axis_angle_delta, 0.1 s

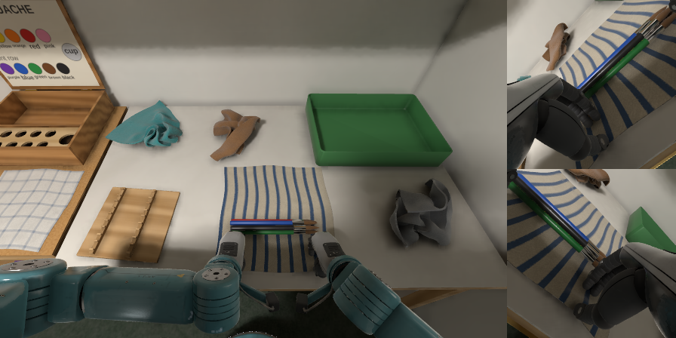R 323 -145 16, 5 0 -100, 100 1 5, 22, tips 15 29 124, 21 66 125, 4 66 125. L 325 39 15, 5 0 -100, -100 -1 -5, 22, tips 15 -29 123, 21 -66 125, 4 -66 125. Base. Head 0 52. Camera 136 0 596, 62 0 -78, 0 -100 0

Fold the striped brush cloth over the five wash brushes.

right position: 0.1 0.0 -0.1; rotation: -0.75 0.66 0.10 0.1; gripper: 2.2; thumb: 0.0 0.1 0.0; index: 0.0 -0.2 -0.1; middle: 0.0 -0.1 0.0
left position: 0.1 0.0 -0.1; rotation: 0.74 -0.67 0.12 0.1; gripper: 2.0; thumb: 0.0 -0.3 0.0; index: 0.0 0.2 0.0; middle: 0.0 0.2 0.0
base: 0.0 0.0 0.0
